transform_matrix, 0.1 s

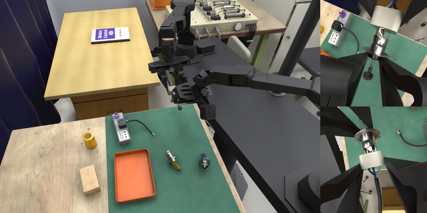R 361 -36 171, 1 26 -97, 100 -6 0, 34. L 363 28 149, 34 -44 -83, -94 -10 -33, 18. Camera 654 539 716, -28 -65 -71, -92 39 0
right matrix: 0.055 0.998 0.011 0.361 0.964 -0.056 0.260 -0.036 0.261 -0.003 -0.965 0.171; gripper: 0.034
left matrix: -0.063 -0.937 0.344 0.363 -0.890 -0.103 -0.444 0.028 0.451 -0.334 -0.828 0.149; gripper: 0.018

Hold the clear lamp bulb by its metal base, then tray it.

right matrix: 0.057 0.998 0.013 0.363 0.964 -0.058 0.261 -0.034 0.261 -0.002 -0.965 0.171; gripper: 0.024
left matrix: -0.063 -0.939 0.337 0.365 -0.892 -0.099 -0.442 0.028 0.449 -0.328 -0.831 0.148; gripper: 0.008
